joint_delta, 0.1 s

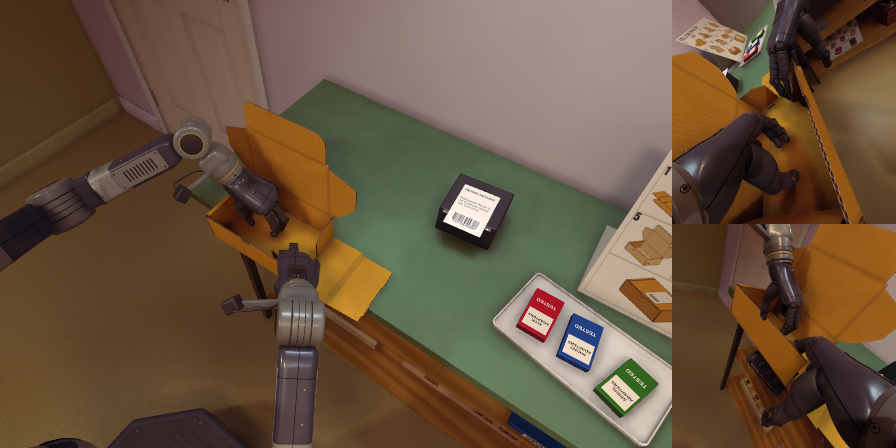R joints 52 44 -63 107 60 -71 0, 495 -107 839, 7 30 -95, 80 55 23, 93, tips 15 -7 124, 24 102 125, 7 101 125, -10 40 66, -21 39 60. L joints 19 70 -59 65 80 -78 -41, 576 26 837, 3 1 -100, -23 97 0, 43, tips 15 -18 124, 24 -76 125, 6 -76 125, -10 -41 66, -21 -39 60. Torso joints 440. Base. Camera 224 -458 1598, 47 37 -80, 59 -81 -3

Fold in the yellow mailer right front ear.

R498501499502496496505499t499500501i500500500m500500500r499500500l500500500 L497494491494490506497510t499504500i500487501m500500500r500500500l500500500
